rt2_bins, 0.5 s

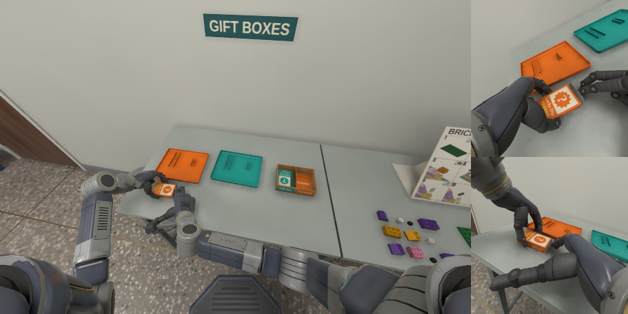R 412 244 10, 27 49 -83, 95 -1 30, 96, tips 86 -23 92, 16 104 124, 4 107 125, -10 38 59, -21 38 54. L 481 320 18, -4 -26 -96, -99 16 0, 53, tips 15 -13 124, 24 -81 125, 7 -81 125, -10 -43 56, -22 -42 50. Base. Head 0 49. Camera 111 2 649, 66 0 -75, 0 -100 0

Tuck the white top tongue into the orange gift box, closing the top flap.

0 129 138 126 128 128 128 0 128 128 128 128 128 128 128 128 128 128 128 128 128 128 128 128 128 128 128 128 128 154 128 128 128 128 128 128 128 128 128 128 128 128 128 128 128 128 128 128 128 128
